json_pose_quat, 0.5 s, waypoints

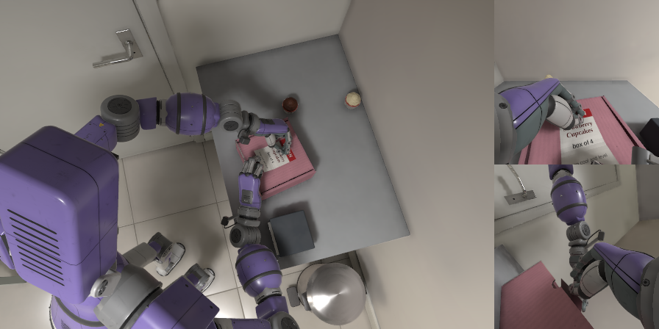R 478 -59 124, 88 25 -41, 26 48 84, 12, tips 15 33 124, 23 61 126, 6 60 125, -10 40 66. L 567 -96 110, -17 -55 -81, -91 40 -8, 0, tips 16 -41 124, 24 -51 125, 6 -47 123, -10 -41 60. Base. Camera 230 -224 1250, 20 16 -97, 63 -78 0
{"right": {"position": [0.478, -0.059, 0.124], "rotation": [0.406, 0.364, 0.758, 0.358], "gripper": 0.012, "thumb": [0.015, 0.033, 0.124], "index": [0.023, 0.061, 0.126], "middle": [0.006, 0.060, 0.125], "ring": [-0.010, 0.040, 0.066]}, "left": {"position": [0.567, -0.096, 0.110], "rotation": [0.232, 0.512, -0.803, 0.197], "gripper": 0.000, "thumb": [0.016, -0.041, 0.124], "index": [0.024, -0.051, 0.125], "middle": [0.006, -0.047, 0.123], "ring": [-0.010, -0.041, 0.060]}, "base": [0.000, 0.000, 0.000]}

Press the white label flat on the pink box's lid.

{"right": {"position": [0.473, -0.057, 0.124], "thumb": [0.016, 0.033, 0.124]}, "left": {"position": [0.566, -0.094, 0.103], "rotation": [0.233, 0.513, -0.803, 0.194], "thumb": [0.016, -0.044, 0.123], "index": [0.023, -0.050, 0.125], "middle": [0.006, -0.049, 0.125]}}
